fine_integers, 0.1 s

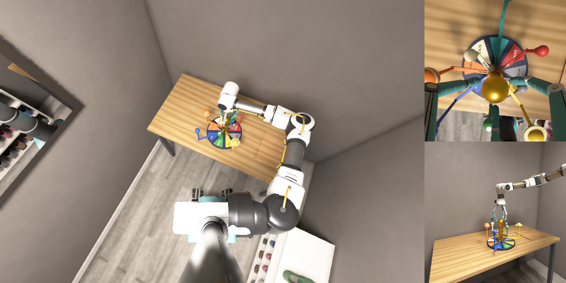R 593 -89 980, 0 0 -100, -73 -69 0, 62, tips 0 -38 200, 32 19 200, -32 19 199. Base. Camera 33 -6 2026, 36 1 -93, 1 -100 0
59290,-8881,98000,28809,-12432,-57,6195,0,-3782,19959,3230,1872,19953,-3198,1853,19916,0,0,0

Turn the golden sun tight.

59297,-8879,97955,28979,-12040,-62,6016,0,-3529,19960,3043,1735,19955,-3016,1758,19919,8,-6,2
